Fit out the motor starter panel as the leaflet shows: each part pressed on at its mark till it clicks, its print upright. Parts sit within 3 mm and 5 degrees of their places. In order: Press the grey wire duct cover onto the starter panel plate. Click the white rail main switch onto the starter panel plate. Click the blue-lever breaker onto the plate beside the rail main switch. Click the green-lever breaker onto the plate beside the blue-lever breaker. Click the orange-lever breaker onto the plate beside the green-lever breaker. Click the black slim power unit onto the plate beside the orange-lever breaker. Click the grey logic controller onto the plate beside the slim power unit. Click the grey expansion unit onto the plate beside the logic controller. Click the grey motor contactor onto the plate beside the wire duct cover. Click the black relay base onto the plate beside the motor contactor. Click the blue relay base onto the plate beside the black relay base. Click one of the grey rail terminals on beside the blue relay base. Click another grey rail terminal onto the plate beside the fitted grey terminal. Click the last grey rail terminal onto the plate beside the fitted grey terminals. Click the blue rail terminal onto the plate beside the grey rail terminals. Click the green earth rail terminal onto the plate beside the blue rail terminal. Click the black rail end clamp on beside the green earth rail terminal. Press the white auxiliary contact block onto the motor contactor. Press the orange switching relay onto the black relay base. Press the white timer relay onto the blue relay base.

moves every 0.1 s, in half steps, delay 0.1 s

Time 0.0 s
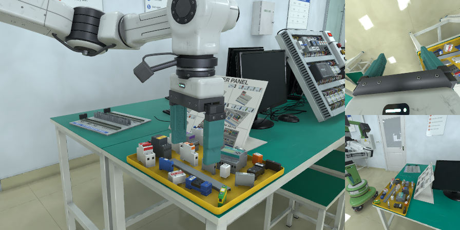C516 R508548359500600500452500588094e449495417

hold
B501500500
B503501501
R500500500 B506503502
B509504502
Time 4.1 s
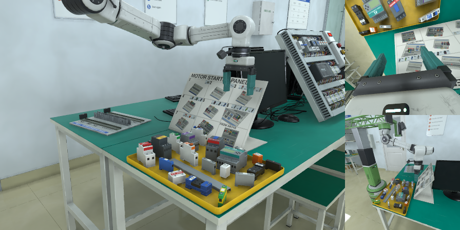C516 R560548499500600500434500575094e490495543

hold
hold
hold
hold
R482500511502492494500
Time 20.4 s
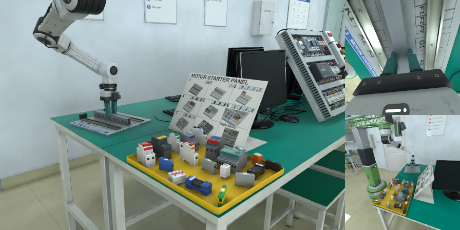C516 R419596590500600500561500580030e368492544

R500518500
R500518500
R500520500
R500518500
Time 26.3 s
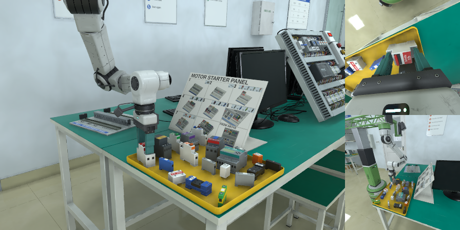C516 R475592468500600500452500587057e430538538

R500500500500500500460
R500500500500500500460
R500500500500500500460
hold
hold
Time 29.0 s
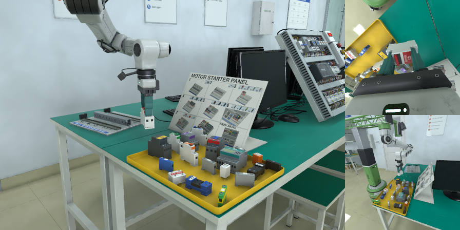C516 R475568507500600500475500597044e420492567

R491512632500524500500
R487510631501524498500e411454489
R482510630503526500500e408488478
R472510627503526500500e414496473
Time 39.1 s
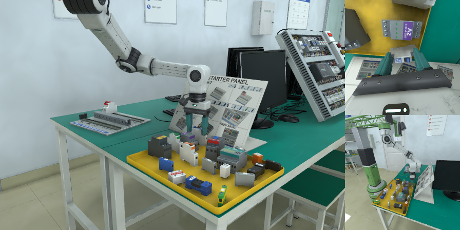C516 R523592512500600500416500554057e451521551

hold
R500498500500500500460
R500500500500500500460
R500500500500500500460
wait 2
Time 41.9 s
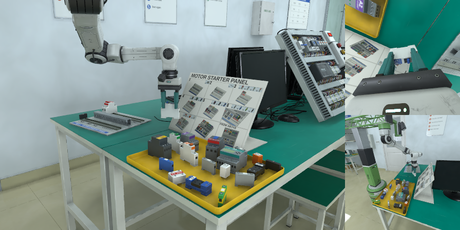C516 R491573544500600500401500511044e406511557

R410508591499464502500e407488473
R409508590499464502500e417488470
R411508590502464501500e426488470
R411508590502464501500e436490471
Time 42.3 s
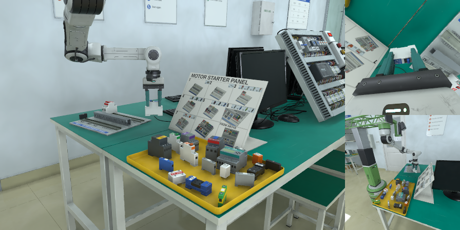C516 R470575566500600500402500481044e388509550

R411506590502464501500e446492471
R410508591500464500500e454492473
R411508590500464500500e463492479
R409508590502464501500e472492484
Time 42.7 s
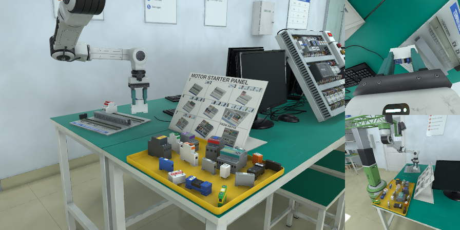C516 R453577582500600499409500459044e379507545

R411508590502464501500e479492490
R411510590500464500500e488494495
R413512588501466498500e497494503
R421512579503468500500
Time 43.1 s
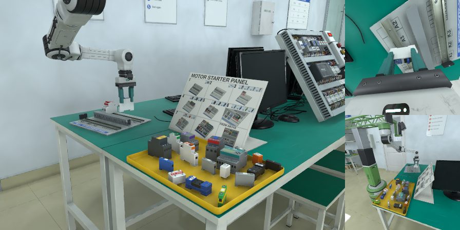C516 R434579601500600499423500437044e376506544

R430514572502472501500
R443518559502476501500
R455520546502482501500
R472518529502488501500
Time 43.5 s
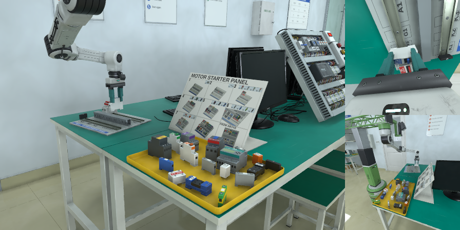C516 R419583615500600500437500423044e379506546

R487516515
R496510505
R500502500500500500500
hold
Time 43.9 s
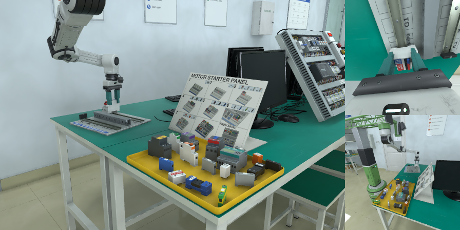C516 R417586618500600500440500420044e381507547

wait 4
R497506503
R498512506
R499514504
R500514503
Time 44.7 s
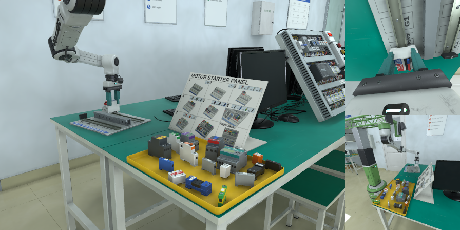C516 R416587619500600500440500420044e382508547

R500516500
R500518500e504502501
R501518498
R501522498
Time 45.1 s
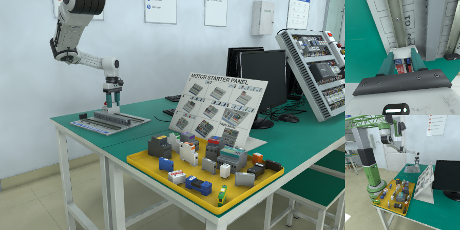C516 R416590619500600500440500420044e383508548

R501522498
R501520498
R501512498
R501504498
R501498498
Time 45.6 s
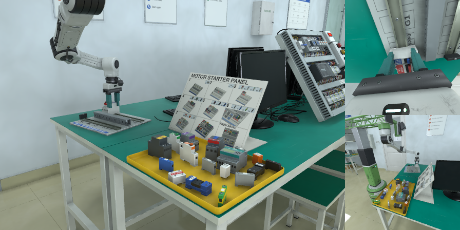C516 R416590619500600500440500420044e383508547

R501494498
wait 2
R501496498500500500510
R501498498500500500509
R501500498
hold
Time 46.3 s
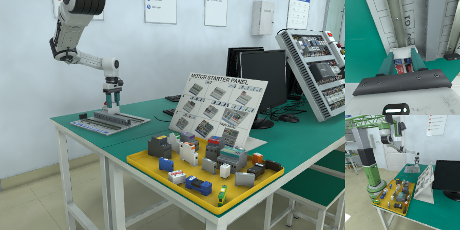C516 R416590619500600500440500420045e383508547

hold
hold
hold
hold
R500476500
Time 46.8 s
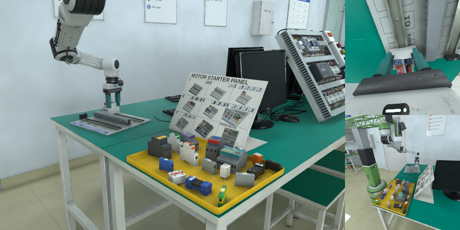C516 R416590619500600500440500420053e383508547

R500448497
R504416493500502500500e469460499
R512394484500506500504e463450500
R523386464498514499500e460452494
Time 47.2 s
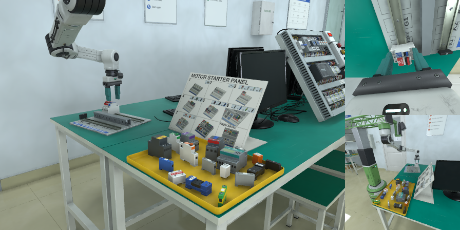C516 R417574617500600500438500421053e377501547

R537394445498524499500e461460487
R551420423500534500500e466472484
R563448406499540502500e475482486
R572478396497544500500e486498488
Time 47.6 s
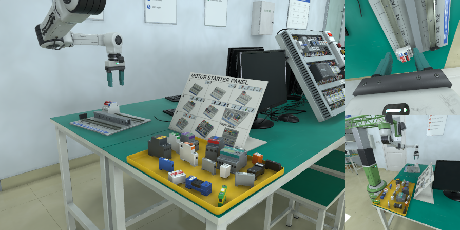C516 R427557603500600501422500437057e369494544

R576498391497546500500e497510492
R577514390498546499500e504518495
R576520391498546499500e510520501
R574522390498546499500e518518507
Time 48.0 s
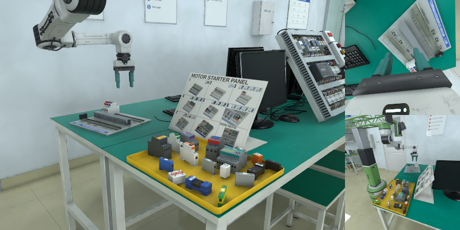C516 R443558580500600501406500466057e369497542

R574522390497546500500
R576524391497546500500
R575524393500544500500
R572522393500544500500e556524530
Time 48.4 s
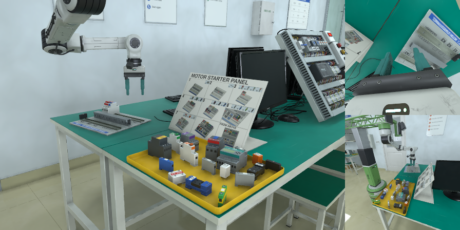C516 R459563558500600500400500498057e377502546

R572522393498546499500e567524532
R573522394498546499500e583528532
R575522393500544500500e594532532
R573522391500544500500e607534529
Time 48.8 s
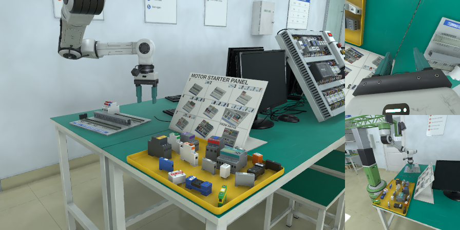C516 R475568535500600500405500531057e394508554

R573522391500544500500e616536522
R572522393500546500500e624538512
R572524396498544499500e626536501
R565526403498540499500
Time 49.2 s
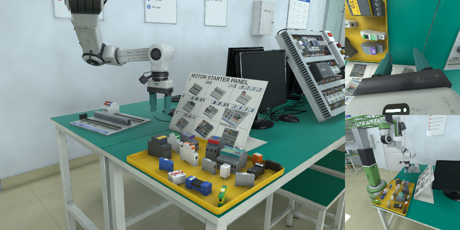C516 R490573513500600500420500560057e420516557

R558526415500536500500
R547526430500530500500
R539526443498524499500
R525522466498514499500
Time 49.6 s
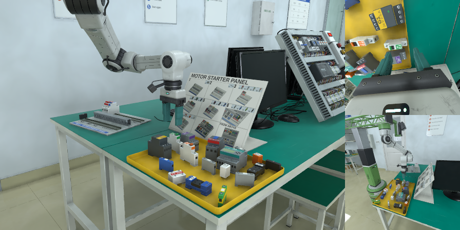C516 R501579497500600500436500577057e439521553

R512518484500508500500
R502510494
R501504498
hold
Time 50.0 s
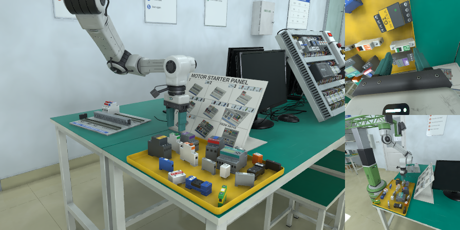C516 R502581495500600500439500579057e442523551

hold
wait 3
R499514502
R499530502500500497500
R498540499
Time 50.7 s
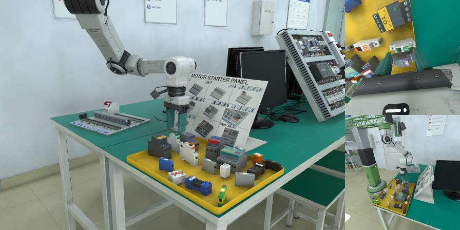C516 R502585495500600500439500579057e440523551

R498542499e497506495
R500534500e501504496
R500520500
R500510500
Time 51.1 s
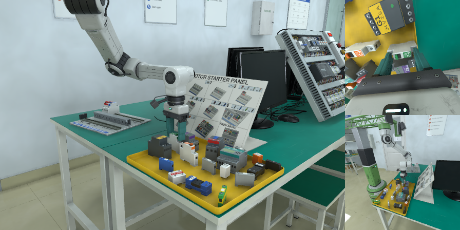C516 R502592495501600500439500579057e440525550

hold
hold
R500498500500502500460
R500500500500502500460
R500500500500500500460
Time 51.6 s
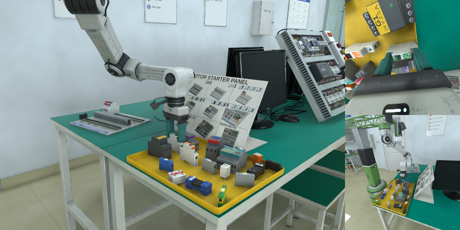C516 R502592495501600500439501579057e440525550

hold
R500500500500500500460
R500500500500500500490
R500500500500500500490
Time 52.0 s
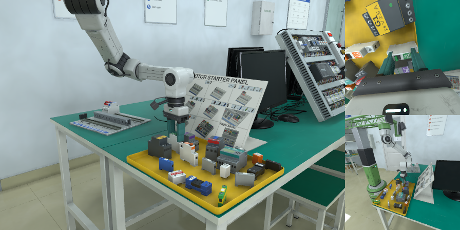C516 R502592495501600500439500579044e440525550

R500500500500500500490
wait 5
R500478500
R499450502
R493420508500502500500
R486400519500506500500
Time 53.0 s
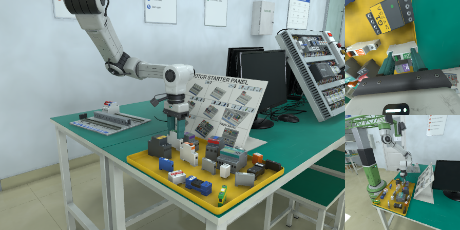C516 R502583496501600500440501580044e440522552

R472398542500514500500
R456412565500520500500e447424552
R442438585500526500500e414420547
R435462597499530502500e389422536
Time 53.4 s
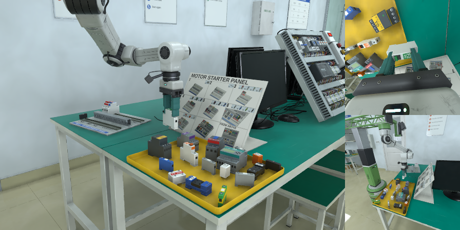C516 R495566506502600500449501586044e429508562

R431484601500532503500
R430500606502532501500
R430510606500532500500
R430514606500532500500
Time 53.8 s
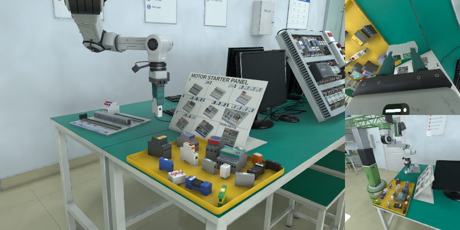C516 R478564530501600500473501596044e403494563

R429514603502532501500e405442481
R429514603502532501500e419448477
R431514604500532500500e429454475
R431516604500532500500e440464474
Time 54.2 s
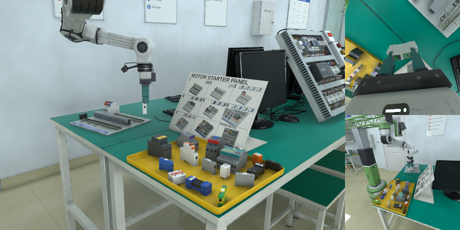C516 R465567549500600500493501600044e385483558

R430516606502534501500e449468477
R430516606503534500500e459478477
R431514604501532498500e467486480
R431514604500532500500e476492485
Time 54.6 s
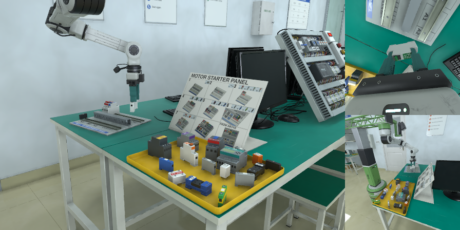C516 R450570572500600500517500599044e375479553

R431516604502534501500e485498490
R431518604503534500500e492508493
R431518601503532500500e498516496
R433522598500530500500e507522501
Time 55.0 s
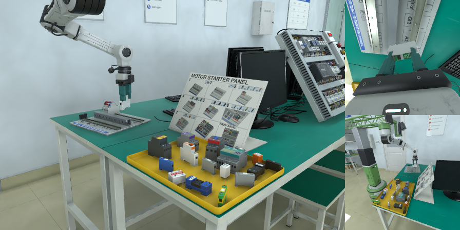C516 R435574594500600500539500592044e374480552

R442524585500528500500e513526503
R454526571502524501500e519524509
R464530556503518500500e520528507
R472536545503514500500e523530510
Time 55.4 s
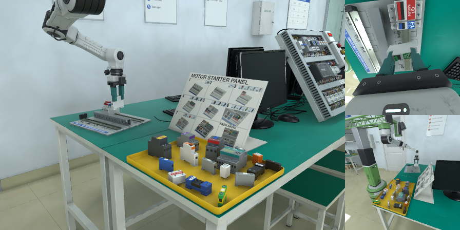C516 R423579611500600500556500583044e377486553

R483532525502508501500
R495524509
R500512500500502500500
hold
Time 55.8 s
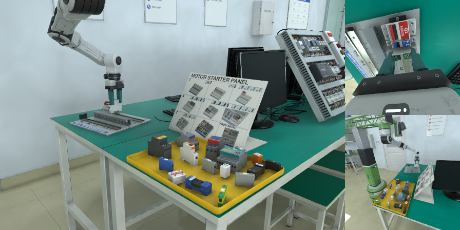C516 R420586616500600500560500580044e380490554

hold
hold
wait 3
R499504504
R496510507
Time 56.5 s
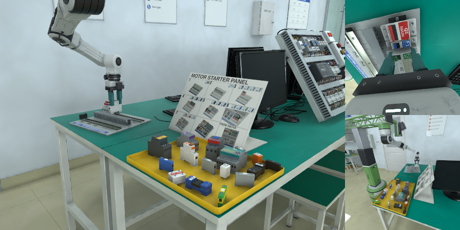C516 R420586616500600500560500580044e380490554

R499512504
R499512502
R500516500
R500518500
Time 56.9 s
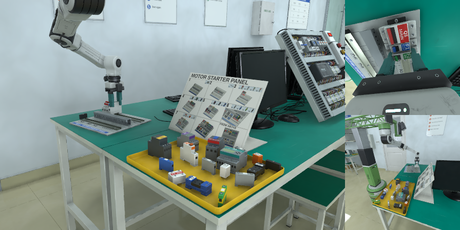C516 R420589616500600500560500580044e382492554

R500518500
R500520500
hold
hold
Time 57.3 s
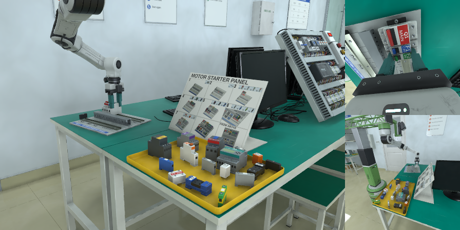C516 R420590616500600499560500580044e382493554

R501512498
R501504498
R501498498
R500494500
R500492500
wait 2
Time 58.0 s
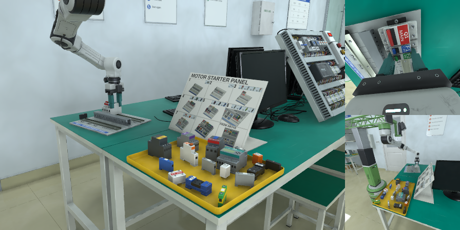C516 R420590616500600499560500580044e382493554

R500496500502500501510
R500498500502500501509
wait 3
R500500500
hold
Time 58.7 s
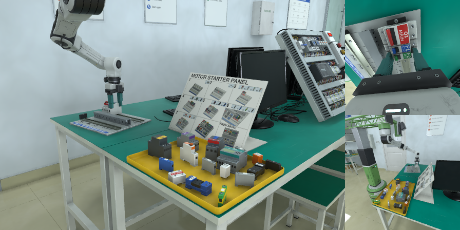C516 R420590616500600500560500580053e382493554

hold
hold
R500478500
R500450497e483464501
R502416494500498500500e473442500
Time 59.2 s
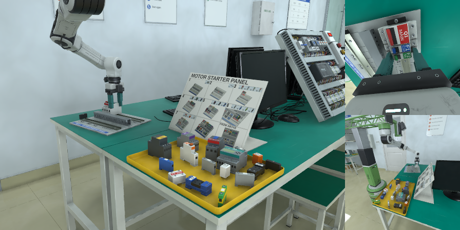C516 R420585616500600500560500580053e380489554

R507396485500496500504e466432494
R520388467498492499500e465424491
R533394447498488499500e465436485
R547416424500482500500e466466478
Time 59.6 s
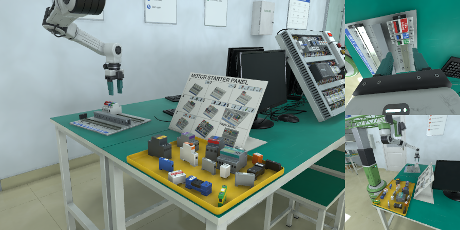C516 R423565612500600500557500582053e373475552

R559442408500476500500e475474483
R565470398498474499500
R569492390497474500500
R572506390497474500500
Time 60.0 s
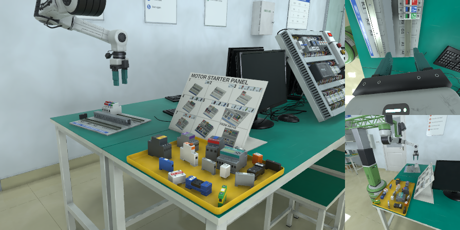C516 R435555592500600501542499591057e369471549

R572516390498472499500e518512513
R569520390498472499500
R569520390498474499500
R570520392497474500500
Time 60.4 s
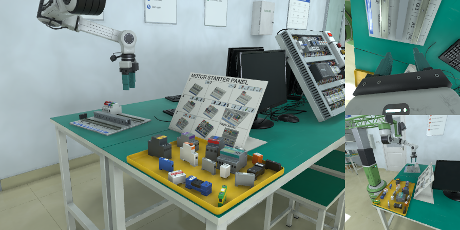C516 R450558569500600500523500597057e374475553

R569518393499474502500
R567518392500474500500e566546531
R569520390500472500500e573552532
R569520390498472499500
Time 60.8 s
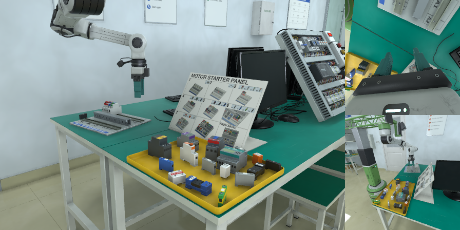C516 R467563544500600500502500600057e388485560

R567520392498474499500
R567518392500474500500
R569518393500472500500e621570507
R569518393500472500500e629562501
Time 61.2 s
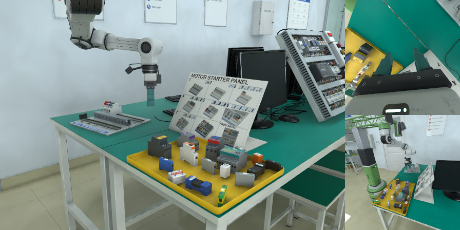C516 R479567524500600500485500599057e410501563

R567518392500474500500e629568485
R569518390500474500500e625576468
R567520392500472500500e621576452
R567522392498472499500
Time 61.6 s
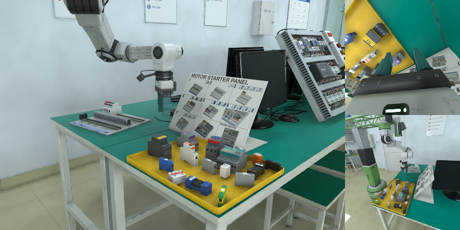C516 R496571498500600500464499593057e438516557

R568522395498474499500
R561522405500478500500e596550432
R552522415500480500500e585528442
R545524430500482497500e565520450
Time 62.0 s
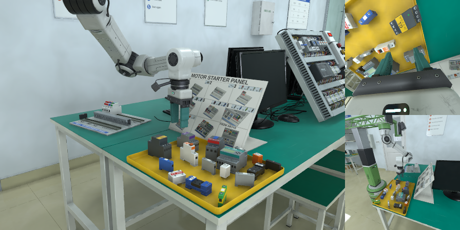C516 R509576478499600500448499585057e458527543

R536524444500486497500
R523522464498492499500
R512518484
R504510495
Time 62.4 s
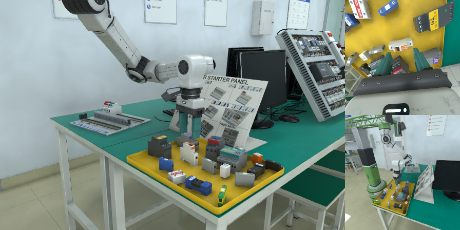C516 R514581470500600500442500582057e465530536

R501504498501500498500
R500500500
hold
hold
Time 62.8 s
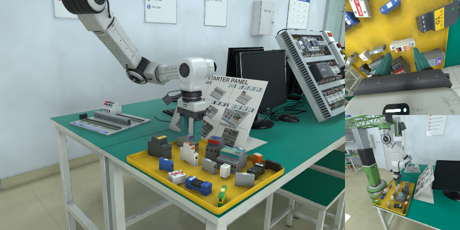C516 R514582469500600500442500582057e465531535

hold
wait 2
R500514500499500502500
R500530500
R500540500
